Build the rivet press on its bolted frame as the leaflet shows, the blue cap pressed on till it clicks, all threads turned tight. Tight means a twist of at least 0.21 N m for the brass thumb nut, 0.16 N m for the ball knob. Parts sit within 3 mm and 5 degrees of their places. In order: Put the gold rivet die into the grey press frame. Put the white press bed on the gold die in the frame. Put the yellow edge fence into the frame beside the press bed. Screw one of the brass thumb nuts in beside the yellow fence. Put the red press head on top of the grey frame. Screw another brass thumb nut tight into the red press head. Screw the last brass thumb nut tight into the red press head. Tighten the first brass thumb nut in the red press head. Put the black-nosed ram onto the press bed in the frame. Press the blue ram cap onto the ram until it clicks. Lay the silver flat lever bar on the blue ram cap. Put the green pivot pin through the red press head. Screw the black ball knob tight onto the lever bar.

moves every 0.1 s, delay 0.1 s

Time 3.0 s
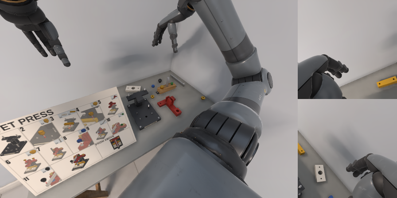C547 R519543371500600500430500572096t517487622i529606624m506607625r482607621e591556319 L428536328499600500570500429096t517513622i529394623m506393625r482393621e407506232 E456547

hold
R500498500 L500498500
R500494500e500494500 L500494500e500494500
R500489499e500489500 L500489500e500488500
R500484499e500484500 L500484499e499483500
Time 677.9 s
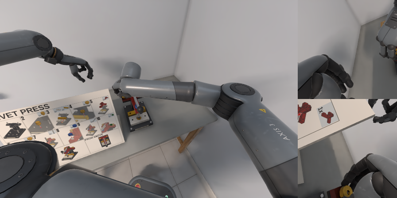C547 R462605352509598515415499552018t515530623i525563625m506564625r487540558e562555297 L416578359499600499445499416019t517471623i525435624m506435625r487460566e383524254 E514546

R500500500500514499500
R501500501500514499500t510536483i499482493r500502499
R501500501500514500500
R501500501500513500500
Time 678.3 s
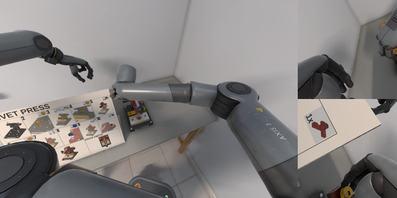C547 R461605351512598514426499568018t511529623i525562624m506565625r487542556e560554297 L416578359499600499445499416019t517471623i525435624m506435625r487460566e383524254 E514546

R502500501500508499500t514537483i499484494m500480490
R502500501500504499500
hold
R503500501
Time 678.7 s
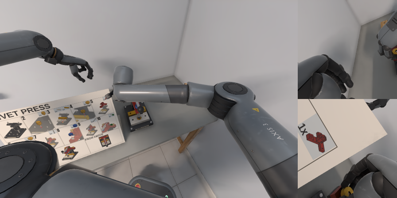C547 R461605351513598512433500574017t517530623i525561624m506565625r486543556e558554297 L416578359499600499445499416019t517471623i525435624m506435625r487460566e383524254 E514546

Rt505527490i499489496m500484493
Rt501510498i500496499m500494498
Rt499499500i500501500m500501500
Rt500499500i500501500
Rt500498500i500501500m500501500
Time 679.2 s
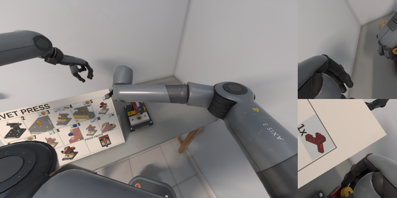C547 R461605351513598512433500575020t517529623i525563624m506567625r486543556e558554297 L416578359499600499445499416019t517471623i525435624m506435625r487460566e383524254 E514546

Rt500498500i500501500m500501500
Rt500494500i500505500m500505500r500499502
Rt500493500i501509500m500507499r500499505
Rt500495500i501509500m500505499r500497507
Ri501508500m500500499r500498507
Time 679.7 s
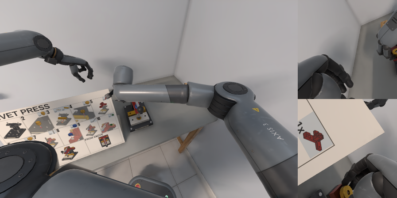C547 R462605352513598512434500575030t517523623i525568624m506572625r487542558e558554297 L416578359499600499445499416019t517471623i525435624m506435625r487460566e383524254 E514546

R499501499i500504500m500498500r500499505 L499500499
Ri500499500r500500503
Ri500497500r500500502
hold
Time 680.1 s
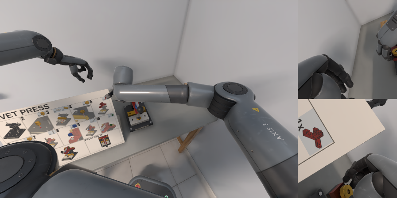C547 R461605351513598512434500575036t517521623i526575624m506572625r487540565e558554297 L416578359499600499445499416019t517471623i525435624m506435625r487460566e383524253 E514546

hold
R500497500
R500494499
R500492499
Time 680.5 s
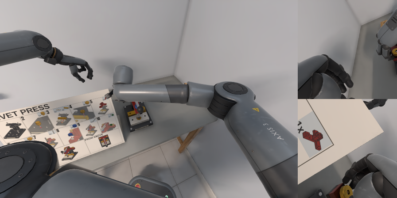C547 R461605351513598512434500575035t517521623i526572624m506572625r487540566e558554297 L416578359499600499445499416019t517471623i525435624m506435625r487460566e383524253 E514546

R501491500t499497500i500504500m500504500
R501488500499500500500t499491500i501509500m500509500 L501500501
R502484500t500488500i501512500m500512500
R507479498
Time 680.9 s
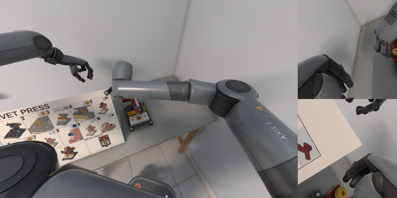C547 R462600351513598511434500575045t517516623i526578624m506578625r487540566e558552297 L416578359499600499445499417019t517471623i525435624m506435625r487460566e383524254 E514546

R514475496499500501500t500494500m500505500 L500499499
R526475492498500502500 L501499499
R537479489498500503500e540493494 Le500501500
R546485486497500503500e549495489
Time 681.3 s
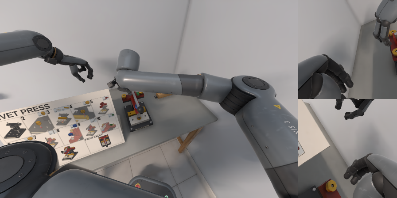C547 R470590349511599510433500575060t517509623i527585624m506585625r487540566e565549297 L416578359499600499445499416019t517471623i525435624m506435625r487460566e383524254 E514546

R550489485496500504500 Le500500500
R550492484496500504500
R550493484496500504500
R551495484496500504500
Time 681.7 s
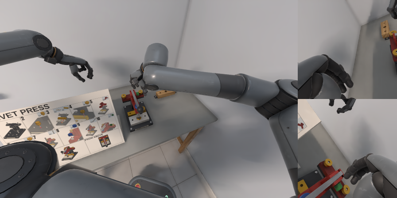C547 R493585342504600505433499575060t517508623i527585624m506585625r487540566e592548288 L416578359499600499445499416019t517471623i525435624m506435625r487460566e383524254 E514546

R550495485496500503500
R545497486496500502500
R539499488497500502500
R529504491498500502500
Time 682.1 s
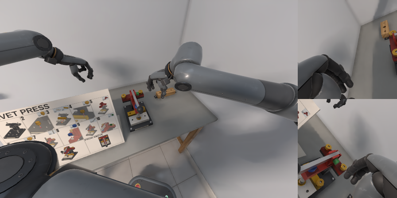C547 R511583336500600501434499575060t517508623i527585624m506585625r487540566e605549278 L416578359499600499445499417019t517471623i525435624m506435625r487460566e382524254 E514546

R519509494
R509508497
R503503500
hold
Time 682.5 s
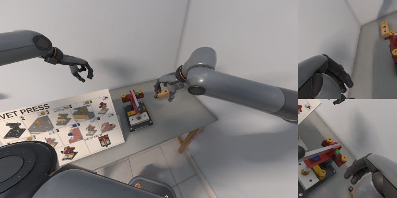C547 R518585334499600500434499575060t517508623i527585624m506585625r487540566e612551270 L416578359499600499445499416019t517471623i525435624m506435625r487460566e382524254 E514546

hold
hold
hold
hold
